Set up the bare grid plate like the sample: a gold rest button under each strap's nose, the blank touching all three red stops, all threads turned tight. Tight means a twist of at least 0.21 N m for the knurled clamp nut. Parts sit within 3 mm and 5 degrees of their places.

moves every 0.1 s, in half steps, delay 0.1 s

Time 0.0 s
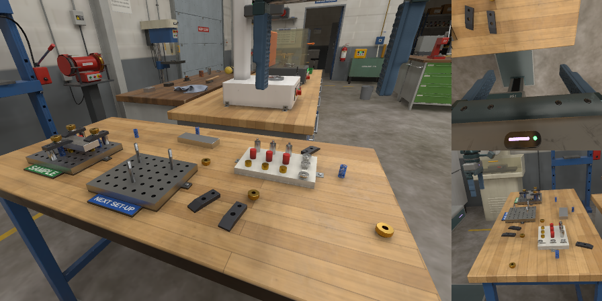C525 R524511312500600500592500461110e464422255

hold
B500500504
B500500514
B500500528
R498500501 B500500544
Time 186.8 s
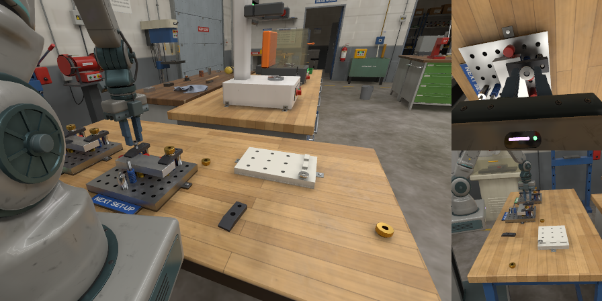C525 R432562397500600500546500589025e442435342

hold
hold
hold
R500506500
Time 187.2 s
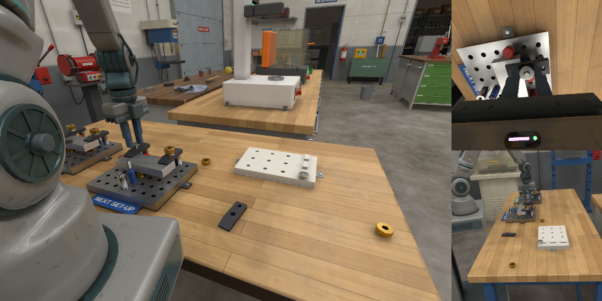C525 R432563397500600500546500589025e441435343

R500514500
R500516500
R500512500500500500510
hold
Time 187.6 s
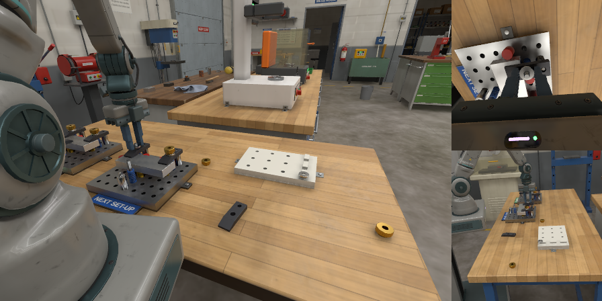C525 R432566397500600500546500589028e441436345

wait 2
R502500499
R502486499
R504466500500498500500
R518444502500494500500
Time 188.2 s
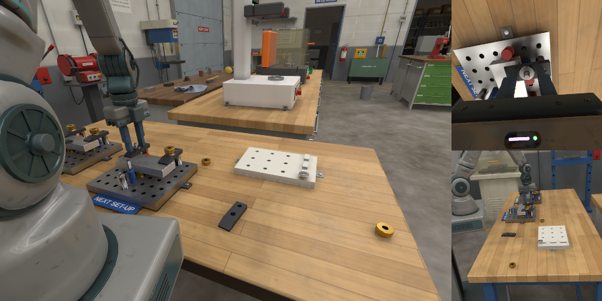C525 R432564397500600500546500589035e441435343

R540436504500486500503
R577456507500476500500
R607484511500466500503
R625510513499460498500
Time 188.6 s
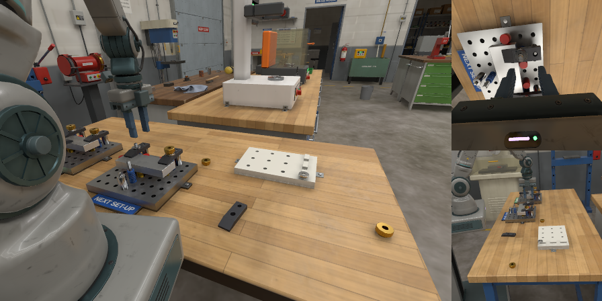C525 R442554398500600500535500594041e449432337

R625524513499456498503
R620538512500456500500
R614550513500456500500
R600566511500456500500
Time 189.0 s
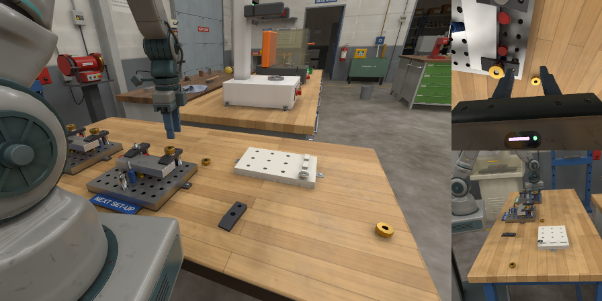C525 R466560401499600500506500600044e463437343

R582574508499460498500
R553572504499470498500
R527558503502480499500
R509534501502490499500
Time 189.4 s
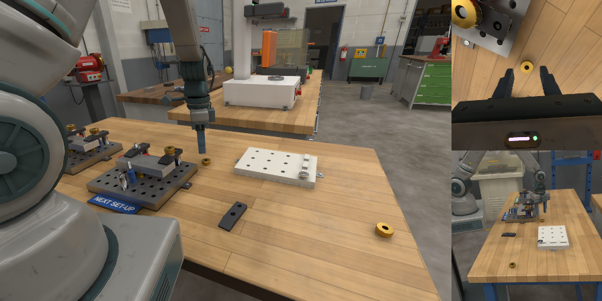C525 R481574402500600499481501598044e473445350

hold
hold
R500498500500500500500
hold
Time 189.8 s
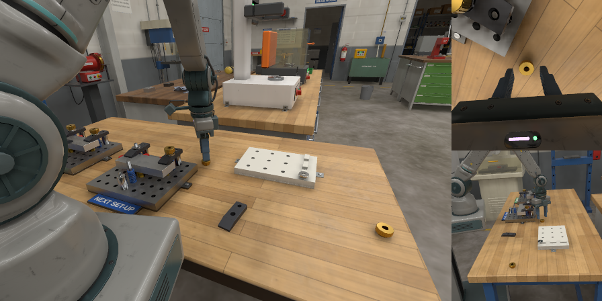C525 R481577402500600500478500598044e473446351

hold
R500514500
R500528500
R500538500
R500532500
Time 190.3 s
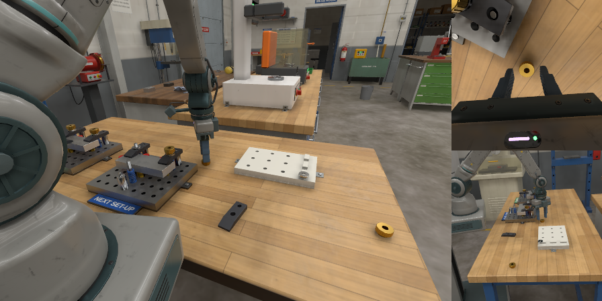C525 R481580402500600500478500598044e474449354

R500520500
hold
hold
R500498500500500500460
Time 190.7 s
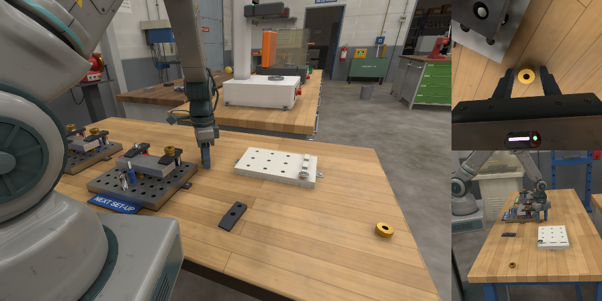C525 R481584402500600500478500598044e475450355

R500498500500500500460
R500500500500500500471
R500500500
hold
hold
